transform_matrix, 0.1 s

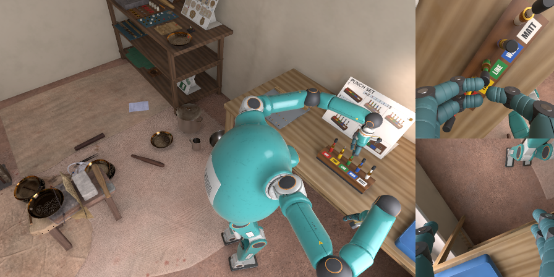R 277 -403 238, 0 0 -100, 0 100 0, 126, tips 0 -75 146, 12 74 147, -12 74 147. L 544 23 167, 3 4 -100, -55 -83 -5, 2, tips 0 10 129, 12 -9 131, -12 -9 130. Base. Camera -386 -714 1306, 14 65 -75, 98 -21 0
right matrix: -1.000 0.002 -0.001 0.277 0.002 1.000 0.003 -0.403 0.001 0.003 -1.000 0.238; gripper: 0.126; thumb: 0.000 -0.075 0.146; index: 0.012 0.074 0.147; middle: -0.012 0.074 0.147
left matrix: 0.835 -0.549 0.032 0.544 -0.550 -0.834 0.041 0.023 0.004 -0.052 -0.999 0.167; gripper: 0.002; thumb: 0.000 0.010 0.129; index: 0.012 -0.009 0.131; middle: -0.012 -0.009 0.130
base: 0.000 0.000 0.000

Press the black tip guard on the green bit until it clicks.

left matrix: 0.835 -0.549 0.032 0.545 -0.550 -0.834 0.042 0.023 0.004 -0.052 -0.999 0.159; gripper: 0.000; thumb: 0.000 0.007 0.129; index: 0.012 -0.005 0.131; middle: -0.012 -0.004 0.130
